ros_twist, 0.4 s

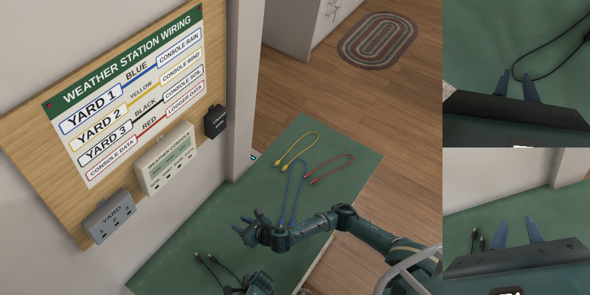R 585 -81 107, 82 -8 -57, -10 -100 0, 37. L 430 111 30, 22 13 -97, 50 -87 -1, 27. Base. Camera 257 415 1304, 39 -48 -79, -78 -63 -1

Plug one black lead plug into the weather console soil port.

right_twist: {linear: {x: 0.006, y: 0.089, z: -0.019}, angular: {x: 0.00, y: 0.00, z: 0.07}}
right_gripper: {position: 0.038}
left_twist: {linear: {x: 0.095, y: 0.101, z: 0.140}, angular: {x: -0.11, y: -0.32, z: -0.27}}
left_gripper: {position: 0.037}
cmd_vel: {linear: {x: 0.000, y: 0.000}, angular: {z: 0.000}}
